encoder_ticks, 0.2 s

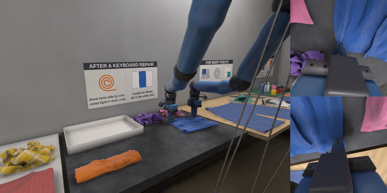R joints 4 21 66 0 -87 -88, 563 -246 14, 1 0 -100, 100 -9 1, 2. L joints -27 41 32 0 -73 -68, 579 -40 14, 0 0 -100, -100 8 0, 2. Torso joints 747. Base. Camera -191 600 388, 85 -49 -20, -51 -86 -4
2088,2292,2803,2046,1053,1041,2,1740,2516,2418,2049,1212,1277,2,747,0,0,2048

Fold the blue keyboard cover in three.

2088,2291,2799,2046,1055,1041,6,1740,2520,2404,2050,1218,1277,3,746,0,0,2048
